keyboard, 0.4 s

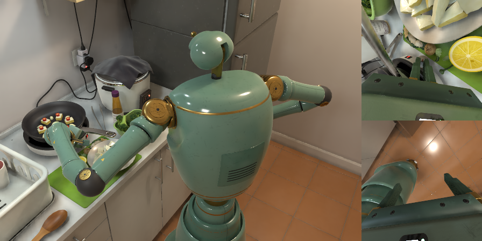R 391 1158 1252, 0 100 0, 91 0 41, 110. L -420 958 1055, 13 78 61, -45 60 -66, 9. Base. Camera 1869, 1 61 79, 100 -1 0

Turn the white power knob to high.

L> d4 r6 w7
